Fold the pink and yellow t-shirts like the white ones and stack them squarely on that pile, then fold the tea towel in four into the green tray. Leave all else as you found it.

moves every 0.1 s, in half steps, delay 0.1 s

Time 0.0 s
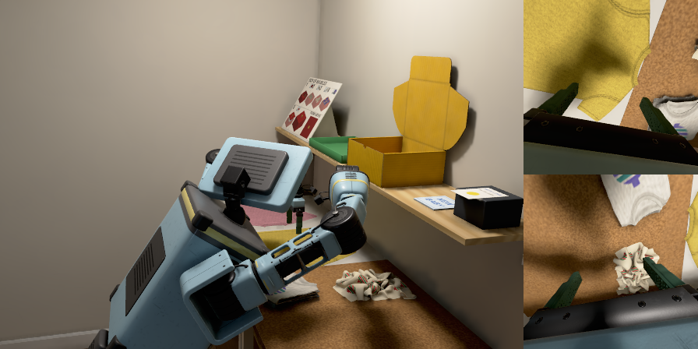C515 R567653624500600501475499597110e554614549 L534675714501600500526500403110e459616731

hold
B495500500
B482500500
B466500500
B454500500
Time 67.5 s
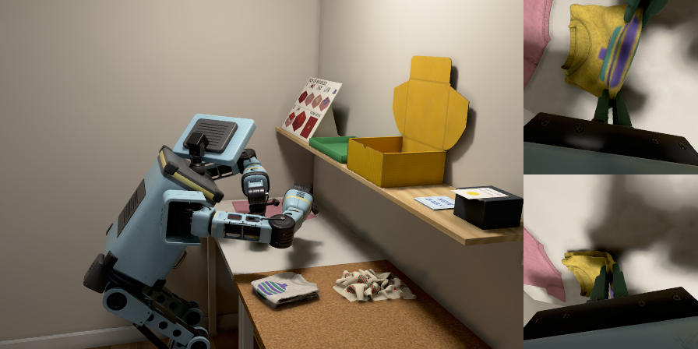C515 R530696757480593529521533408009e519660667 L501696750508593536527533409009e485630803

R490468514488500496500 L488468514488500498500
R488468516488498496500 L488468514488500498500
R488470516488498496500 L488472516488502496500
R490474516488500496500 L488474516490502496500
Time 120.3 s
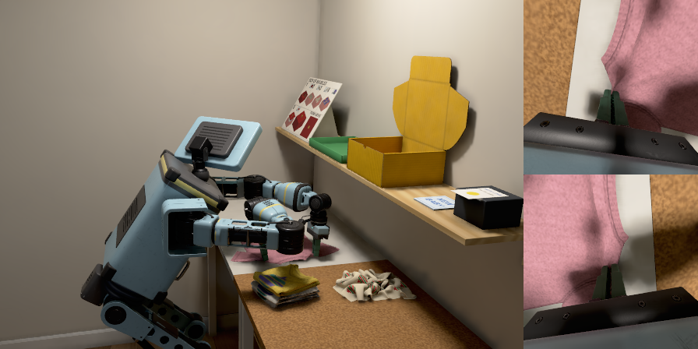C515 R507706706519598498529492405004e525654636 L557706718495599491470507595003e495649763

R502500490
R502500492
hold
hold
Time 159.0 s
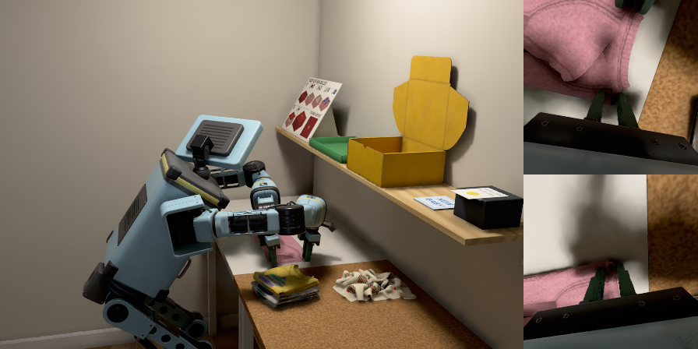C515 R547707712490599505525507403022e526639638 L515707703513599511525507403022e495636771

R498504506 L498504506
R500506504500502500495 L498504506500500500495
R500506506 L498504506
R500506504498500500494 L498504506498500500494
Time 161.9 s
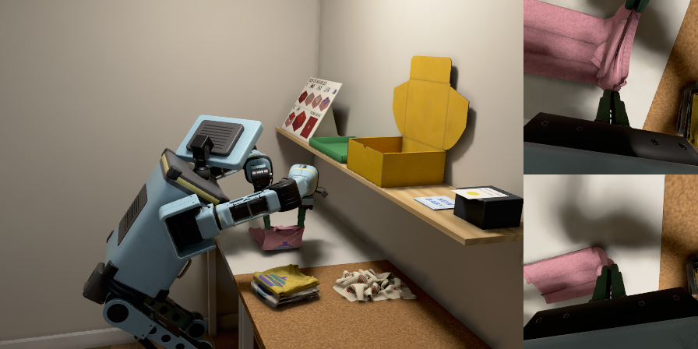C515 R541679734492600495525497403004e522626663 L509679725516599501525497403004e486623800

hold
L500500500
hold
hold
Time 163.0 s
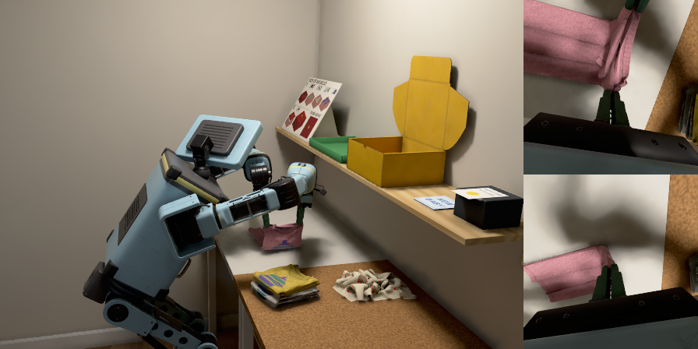C515 R540679738492600494525496403004e521626666 L508679729516599501525497403004e485623804

B501527500
B501531500
B500533500
B500534500
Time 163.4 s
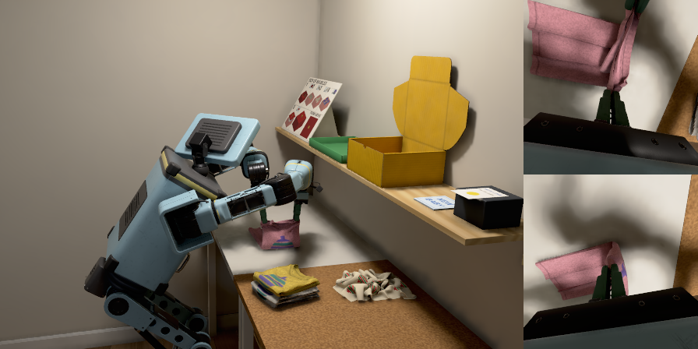C515 R538679750492600494525496403004e519626677 L505679741516599501525497403004e482623815

B500533501
B501531501
B501528500
B500524500
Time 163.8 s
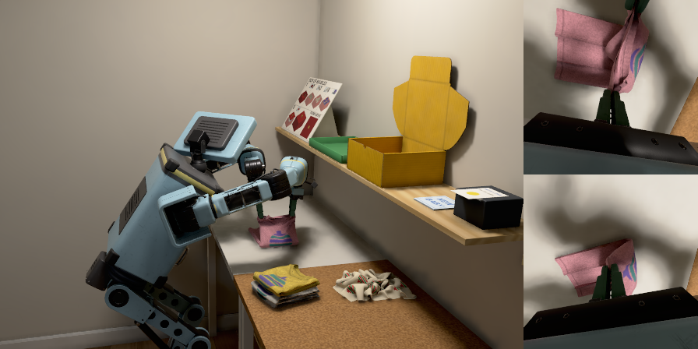C515 R534679764492600494525496403004e515626692 L502679756516599501525497403004e479623829

B500519500
B500512500
B500505500
hold
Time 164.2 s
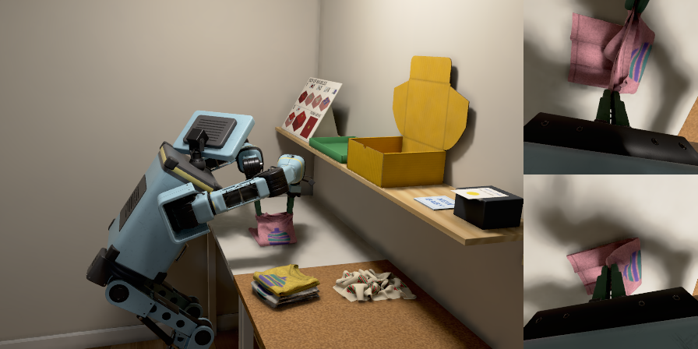C515 R532679771492600494525496403004e513626700 L500679763516599501525497403004e477623837

hold
hold
hold
hold
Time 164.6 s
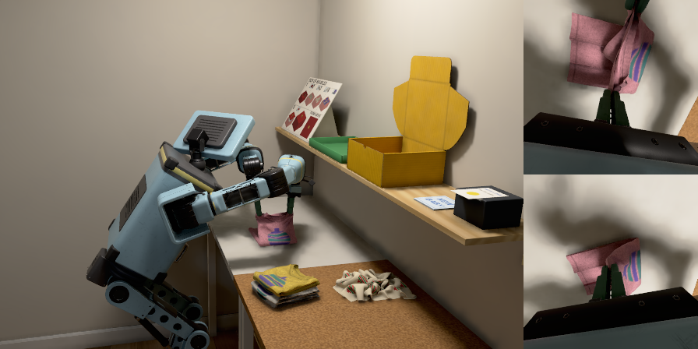C515 R532679771492600494525496403004e513626700 L500679762516599501525497403004e476623837

hold
hold
R496504508 L496504508
R492508516498500500500 L492508516498500500500
R488510522496500498500 L490510522496500500500
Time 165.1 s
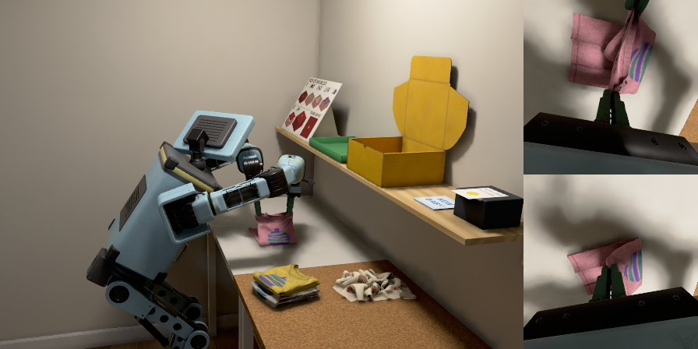C515 R532679772492600494525496403004e513626701 L500679763516599501525497403004e476623838

R486512524 L488512524496502498500
R488514526498500498500 L486516526496502498500
R488518526496500498500 L486518526496500500500
R488520528 L488520528496500500500
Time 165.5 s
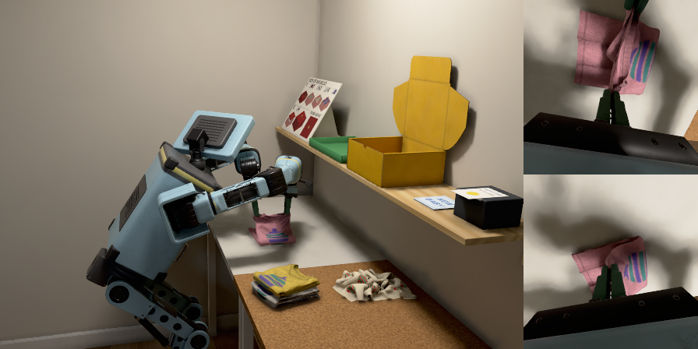C515 R529682777493599492525493403004e512627706 L497682769517599498524494403004e474626845

R490522528496498500500 L490522528496500500500
R490526528496498500500 L492526528496500498500
R492528528496500498500 L492528528496500498500
R494530526 L492530526496502500500
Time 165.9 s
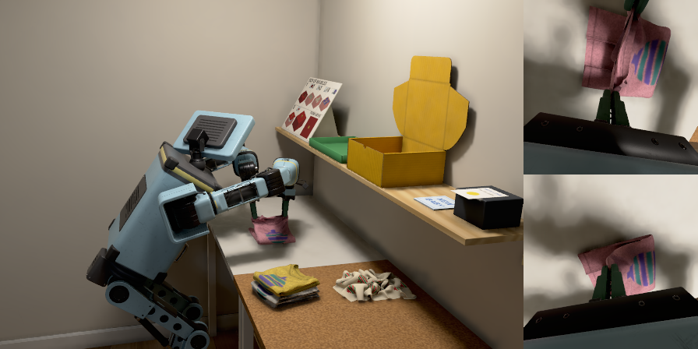C515 R527687783494599488526490404004e510630714 L496688775518598495524490404004e470630853

R494532522498500498500 L492532522496502500500
R494532520498500498500 L494532518e486516522
R494530518498500498500 L494530516498500498500e488512516
R496530514498500500500 L496528514
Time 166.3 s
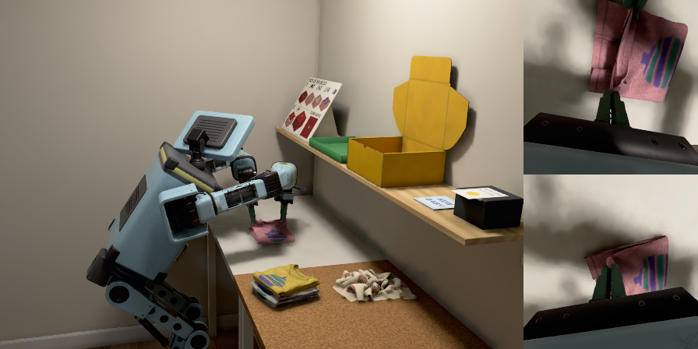C515 R526694788495599486525488404004e509634721 L494695780518598492524488404004e467635859

R498528510498500500500 L496528512498500500500
R498526508 L496526508
R498520506 L498520506498500500500
R498512502 L498512502
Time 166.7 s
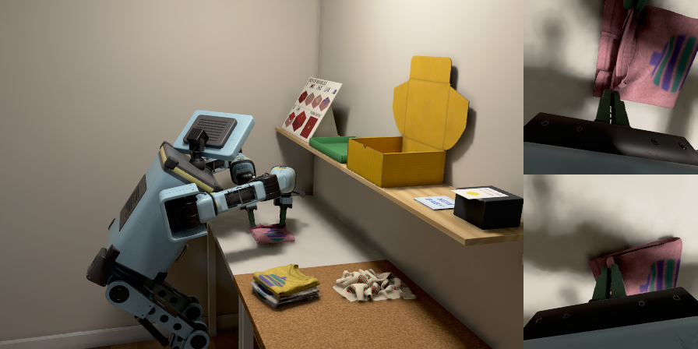C515 R526700791495599485525487404004e507638724 L494700782518598491524487404004e466639862

hold
L500500500
R500500500498500500500
hold
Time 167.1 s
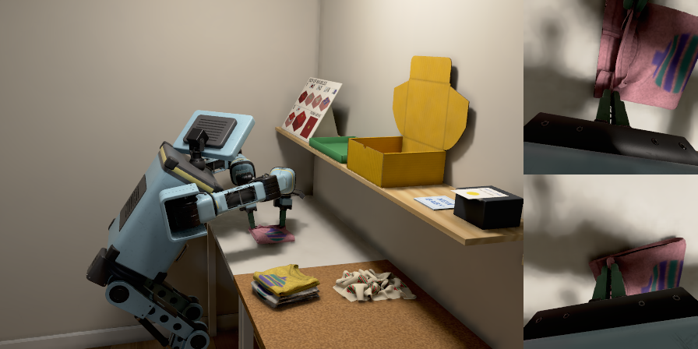C515 R525701791495599485525487404004e507638725 L493701782518598491523486404004e465640862

hold
R500500502502500500518 L500500502500500500518
R500500504 L500498504502500500500
R500498504502500500500 L498498504504500500500
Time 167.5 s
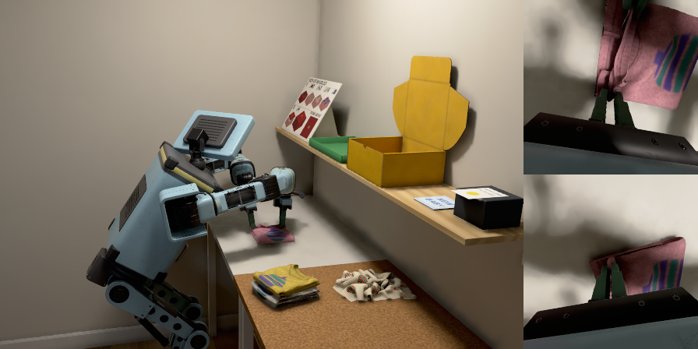C515 R525701791495599485525487404013e507638725 L493701783518598491524486404021e465640862

R498498504504500502500 L498498504504500502500
R498498504 L498498504
R498500506504500500500 L500498504502500500500
R498500510506500500500 L498500508506498500500
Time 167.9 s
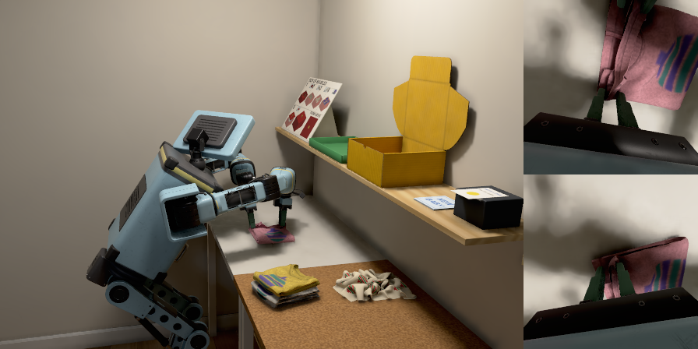C515 R525701792494599487525489404022e507639725 L493701784518598493524489403022e465639862

R498500510506500502500 L496500512508498502500
R496500512506500504500 L496500512508500504500
R496500514508500502503 L496500514506500502503
R496500514508500502500 L496500514508500502500
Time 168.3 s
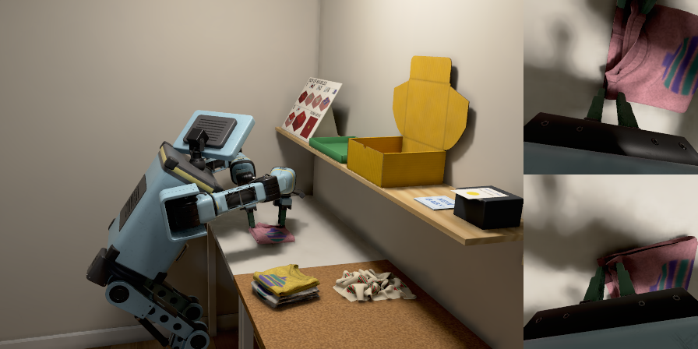C515 R524701794493599492525494403022e507639725 L493701786516599498524494403022e465638861

R496500514508500502500 L496500516508500502500
R494498516510500502500 L496498516508498502500
R494498518510502502500 L496498516510498502500
R496496514508502504500 L496498512510500504500
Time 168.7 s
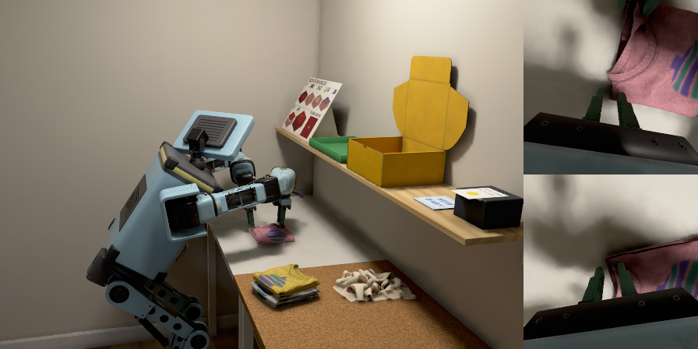C515 R524700798492600499525501403025e508640724 L492700790515599504525500403025e465637862

R498494508506500502505 L498494508508500504505
R500482502504500500500 L500482502
R502468496502500500504 L500468498500500500504e496476496
R504460492 L502460494e496470494
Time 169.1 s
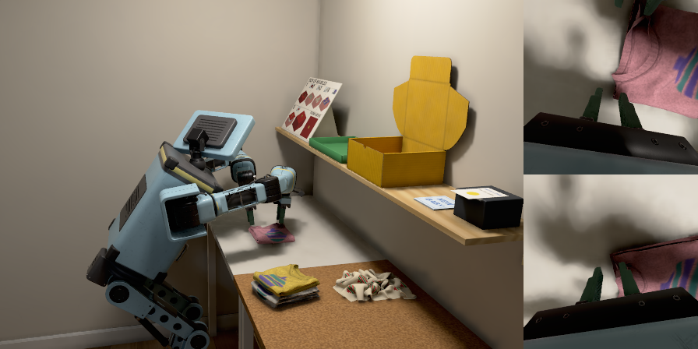C515 R523698799491600503525505403034e508639723 L491698791513599509525505403034e466635860

R502458488500500500503 L504458488500500500504
R504464484 L506466484
R506474478500500502504 L506474478502500500503
R510480466502500502500 L510478466
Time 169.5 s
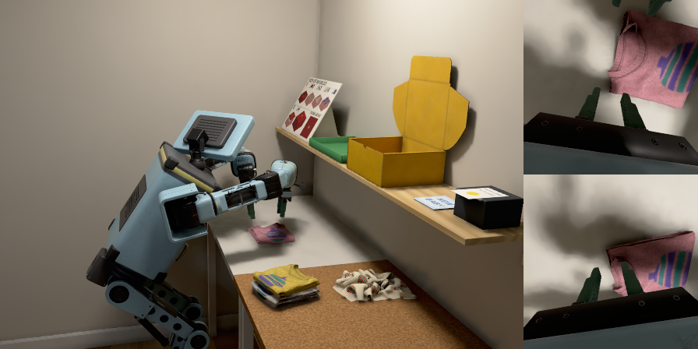C515 R524690796491600503525505403041e509635720 L492690788514599509525505403041e466629858

R513480454502500500504 L513482454502500500504
R517482442 L517484444
R517486438500500500503 L517486438500500500503
R517492440500500502500 L517490440
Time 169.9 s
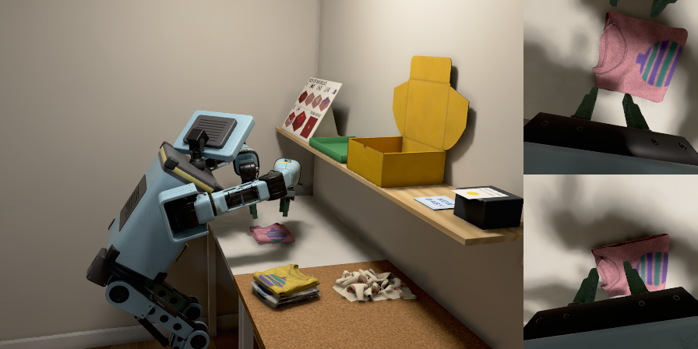C515 R527685785490599504525506403048e512632710 L495686777514599510525506403048e472626849

R517494444502500502500 L517494442502500500500e527488440
R515498446e509492444 L515498446e523486440
R513498448502500500504 L513500448502500500504e521494444
R513500450502500502500 L513500452502500502500
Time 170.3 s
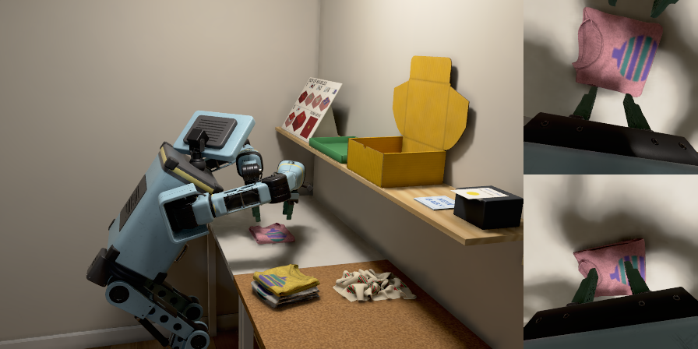C515 R530684773490599505524508403052e515630697 L498684765513598511525508404052e477624836

R513502450502500502500 L515500452502500502500
R513502450502500502500 L515500450502500500500
R513500454 L513500452502500500500
R508500472502500500500 L508500472502500500500
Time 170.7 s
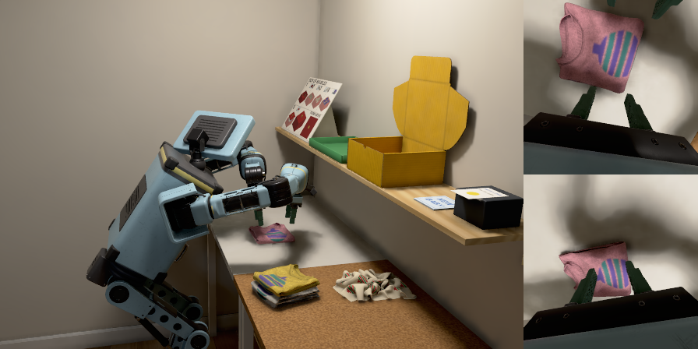C515 R533685762489599507524510404052e516630685 L501684754512598513525510404052e481624824

R502500492502500500503 L502500492500500500503
hold
L500500502500500498500
hold
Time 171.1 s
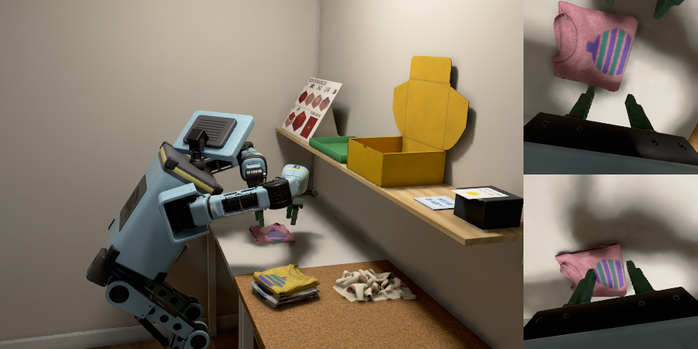C515 R533684760489599508524511404055e516631681 L501684752512598514525510404055e482625820

hold
R500510498 L502510500
R498520498502500502500 L504520500502500500500
R498526498502500504500 L504526500504500502500
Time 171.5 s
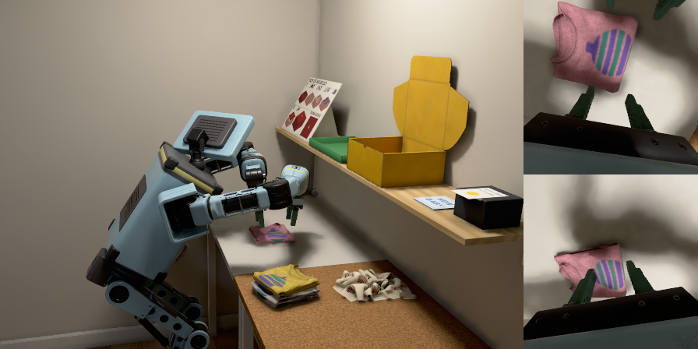C515 R533686760489599508524511404055e516631681 L502686752513598514525510404055e482625820

R500528498502500504500 L504528500504500500500
R500530498504500504500 L506530500504500500500
R498532498 L506532500504498500500
R498532498504500504500 L504534500506498500500e504506486
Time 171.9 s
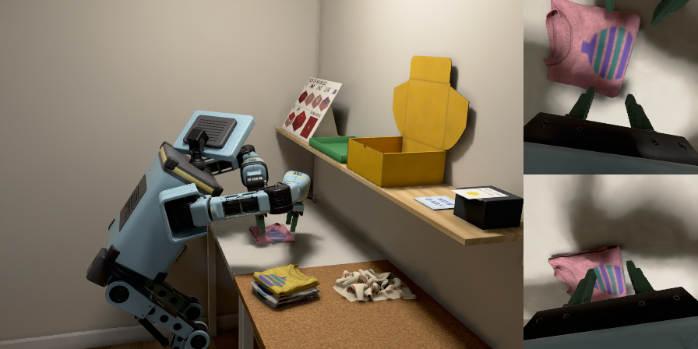C515 R533692759486598511524514404055e517635680 L503692752512598517526514404055e483628818

R498532500504500504500 L502532500506500500500
R500530500 L500528500
R498528500 L500528500
R500526500 L498526500
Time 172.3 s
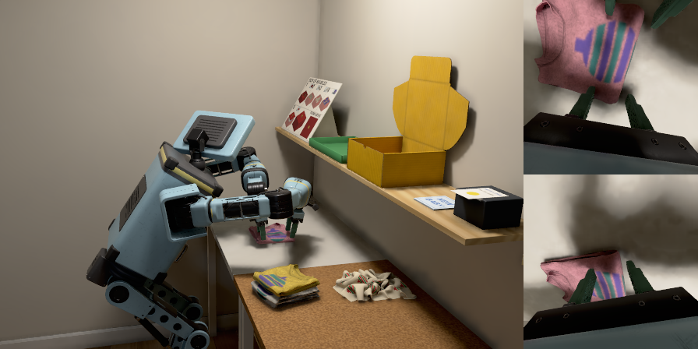C515 R533699759484598513524516404055e518639678 L503699752512597521526517405055e484630815

R500524500 L500524500
R500520500 L500520500
R500518500 L500518500
R500514500 L500514500
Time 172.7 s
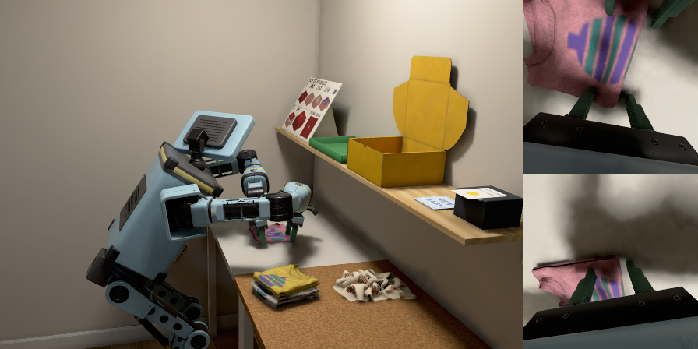C515 R533704759484598513524516404055e518642679 L503704752512597520526517405055e485633815

R500512500 L500512500
hold
hold
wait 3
R500502502502500500494 L500502502500500500495
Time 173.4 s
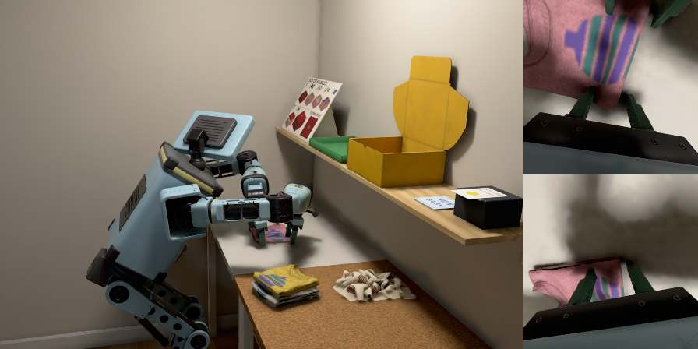C515 R533706759484598513524516404055e518643679 L503706752512597520526517405055e485635814

R498502506502500502489 L498502504502500500490
R498504506502500502500 L498502506
R498502506504500502494 L500502506504500502495
R498502506 L500502506506500502500
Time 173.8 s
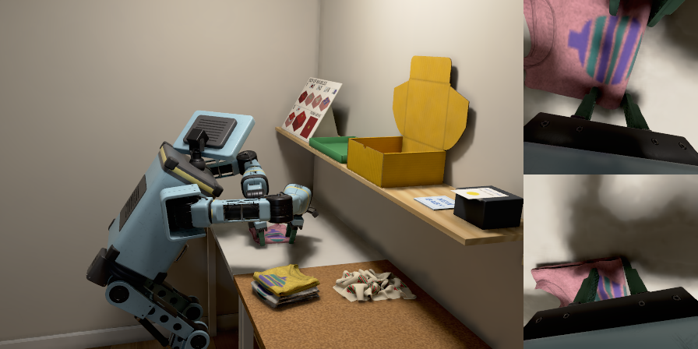C515 R533706760484598515523518405039e518644679 L503706752512597522526518405040e485634815

R500502504504500502496 L498502504506500502493
R500502506508500502500 L498502506506500502500
R500502506508502502494 L500502506506498502496
R498502506508502502500 L500502508508498502500
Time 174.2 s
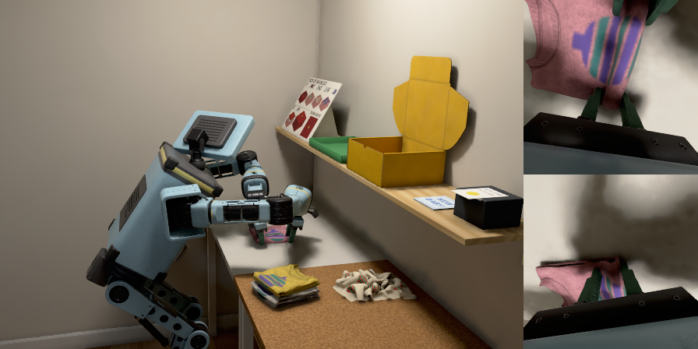C515 R532706761482596519523523406029e518645678 L503706753511596526526523406030e486634813

R498502506510500502495 L500502508510500502494
R498504506512500504500 L498502508512500504500
R498504504512502504495e500506486 L498502506514498504496
R498504506516502506500 L500502506516498504500
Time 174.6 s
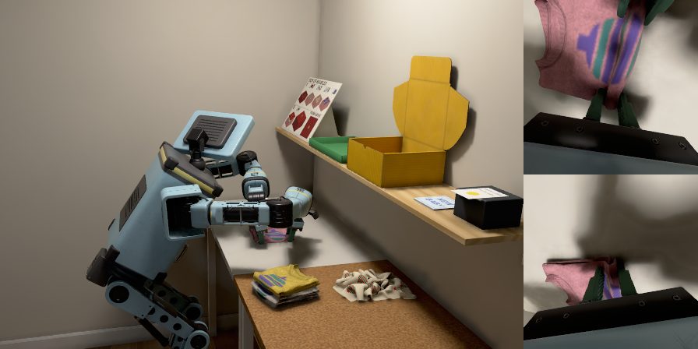C515 R532706762481594527522531407021e518647675 L502706755509594534526531408021e486634810

R498504508518500506490 L498502508518498506490
R498504510514500504490 L498504510514498504490
R498502508508500502493 L498500508508500502494
R498502506504500502493 L498500506504500500494
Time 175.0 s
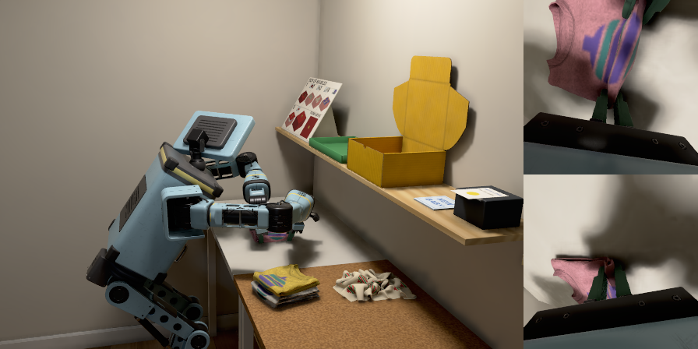C515 R532705764478590537520541411012e518649671 L502706756506590544527541413009e486634805

R500506502500500500494
R500506500498500500494
R500506500498500500495
hold
hold
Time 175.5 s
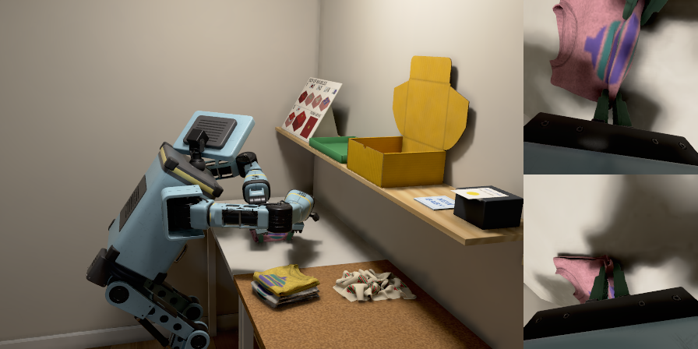C515 R531705764478590538520542412011e518650671 L502705757506589545527542413009e486634804

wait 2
R500498500498500498500 L498494500496500500500
R498488502496500498500 L496484502494500500500
R496478506494500498500 L496474506494500500500
R494470508492500498500 L494468508494500498500
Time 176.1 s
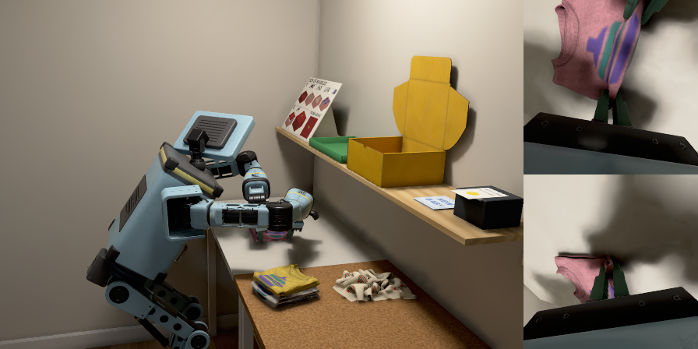C515 R531703764478591536520540411010e518648671 L501703757506590543526540412009e486633806

R492464510490498496500 L492466508490502498500
R492464510490498496500 L492466510488502498500
R492464514488500496500 L492464512488500496500
R490464514488500496500 L490464514488500496500
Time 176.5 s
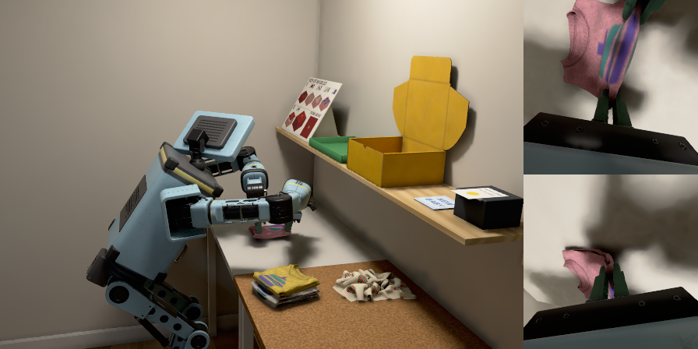C515 R530696767480594529522533408010e518643676 L500696759508593536526533409009e484629813

R488464514488498496500 L488464514488502498500
R490466516488498498500 L488466516488502498500
R490470516488500498500 L488470516490500498500
R490472516488500496500 L490474516490500498500
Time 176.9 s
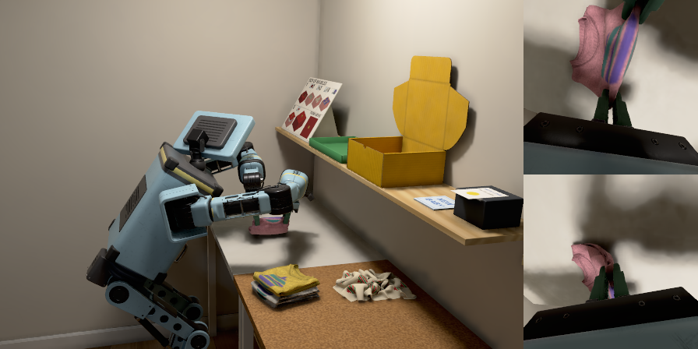C515 R527688770482596520523524406010e517637683 L498688762511596527526524406009e482625822

R490476514490498496500 L490478514492500498500
R492482512494500498500 L492480512492500498500
R496490508496500500500 L496490508
hold
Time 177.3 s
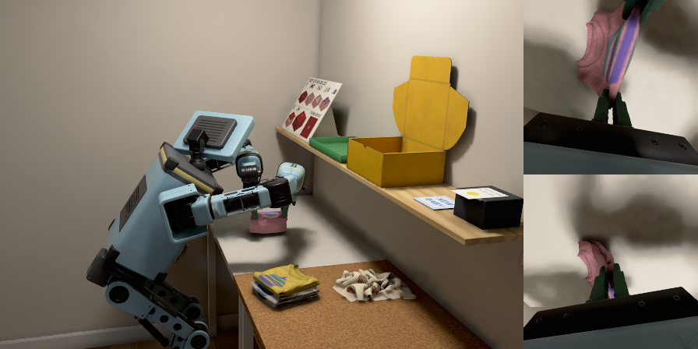C515 R525683773484598514523518404010e516632689 L496683766512597521526517405009e479624829

L500500500
hold
hold
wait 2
R500498498 L500498498
